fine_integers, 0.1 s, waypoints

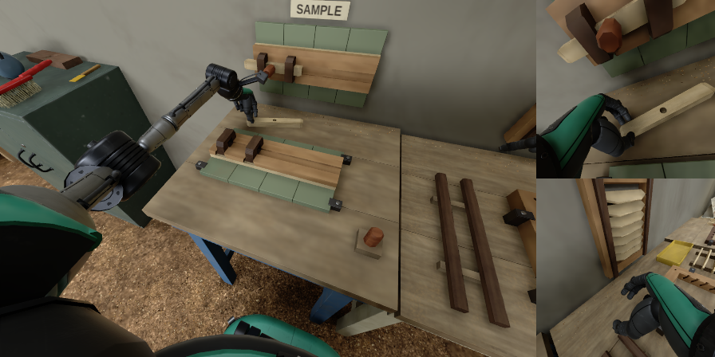R 639 -339 142, 58 27 -77, 42 -91 0, 48, tips 15 15 125, 24 78 125, 6 78 125, -10 40 66, -21 39 59. L 701 339 31, 4 -16 -99, -96 -28 1, 22, tips 16 -32 122, 23 -69 125, 6 -68 124, -10 -41 64, -21 -39 58. Base. Head 22 44. Camera 123 30 466, 59 27 -77, 37 -93 -4
63925,-33865,14238,-27583,-6063,-10010,4798,1470,1524,12476,2401,7829,12530,609,7815,12517,-963,3995,6593,-2123,3892,5929,70085,33890,3136,24246,-18182,1943,2157,1618,-3170,12219,2304,-6872,12468,604,-6783,12374,-996,-4069,6400,-2138,-3925,5803,0,0,0,3791,7704

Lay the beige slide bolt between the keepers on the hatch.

63907,-33811,14179,-27599,-6024,-10017,4849,1486,1489,12380,2396,7878,12527,584,7854,12512,-978,3921,6454,-2064,3875,5884,70146,33799,2392,24249,-18192,1947,3623,1469,-2090,12399,2355,-7197,12512,605,-7257,12523,-999,-4079,6542,-2093,-3914,6019,-14,-25,0,3650,7693
